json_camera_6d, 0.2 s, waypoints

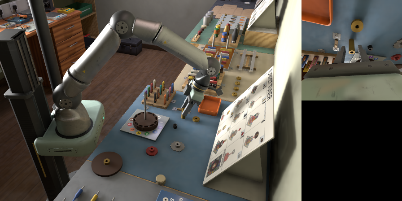R 147 40 1102, -37 76 54, -5 57 -82, 36. Base. Camera 703, -1 -82 -57
{"arm": {"position": [0.147, 0.040, 1.102], "rotation": [0.930, 0.327, 0.169, -0.050, 0.568, -0.822], "gripper": 0.036}, "base": [0.000, 0.000, 0.000]}

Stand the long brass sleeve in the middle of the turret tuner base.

{"arm": {"position": [0.147, 0.040, 1.102], "rotation": [0.930, 0.327, 0.169, -0.050, 0.568, -0.822], "gripper": 0.012}, "base": [0.000, 0.000, 0.000]}
